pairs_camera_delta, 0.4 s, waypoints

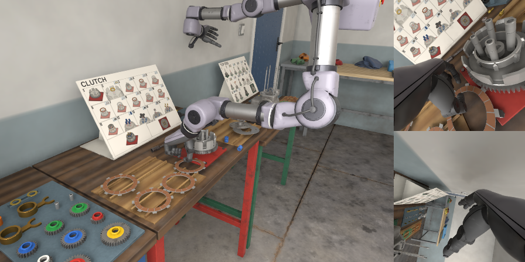R 110 -490 1502, 85 32 41, -19 -54 82, 96, tips 15 -12 123, 26 105 124, 5 106 125, -16 106 122, -40 102 103. L -55 103 952, 1 94 35, 74 23 -63, 12, tips 16 -27 108, 23 -66 109, 5 -43 75, -11 -40 66, -27 -38 60. Base. Camera 492, 2 -92 -40

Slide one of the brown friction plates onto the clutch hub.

R: position x=+0 y=+0 z=+0 thumb thumb_x=+0 thumb_y=+0 thumb_z=+0 index index_x=+0 index_y=+0 index_z=+0 | L: position x=+0 y=+7 z=+2 grip=-1 thumb thumb_x=+0 thumb_y=+0 thumb_z=+0 index index_x=+0 index_y=+0 index_z=+0 middle middle_x=+0 middle_y=+0 middle_z=+0 ring ring_x=+0 ring_y=+1 ring_z=-1 little little_x=+0 little_y=-1 little_z=+0
